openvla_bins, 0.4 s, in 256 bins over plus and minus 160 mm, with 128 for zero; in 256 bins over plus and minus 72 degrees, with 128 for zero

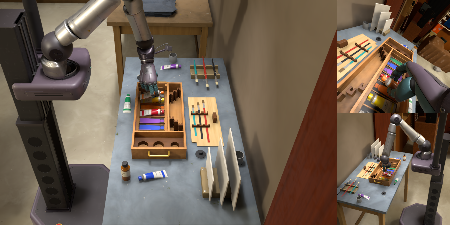R -62 -89 1601, 12 73 67, 3 68 -74, 22, tips 15 28 124, 23 64 125, 7 65 126, -11 43 56, -22 42 51. Base. Camera 1108, 2 -74 -67

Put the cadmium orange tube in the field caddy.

129 143 142 124 126 129 20 128 128 128 128 128 128 128 128 128 128 128 128 128 128 128 128 128 128
